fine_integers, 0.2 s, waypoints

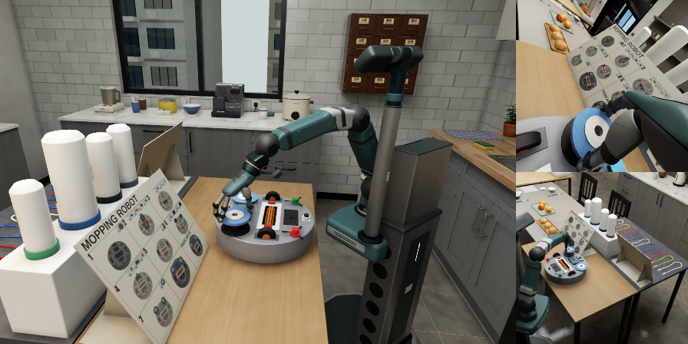R 139 624 994, 0 1 -100, 15 99 1, 90, tips 15 -4 125, 24 101 126, 6 100 125. Base. Camera -623 1101 1495, 75 -55 -37, -59 -81 2
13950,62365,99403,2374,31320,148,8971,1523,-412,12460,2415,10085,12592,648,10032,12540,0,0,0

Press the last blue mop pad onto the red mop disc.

13827,62325,98981,2332,31316,207,7513,1532,2087,12653,2304,9070,12834,665,8642,12578,0,0,2
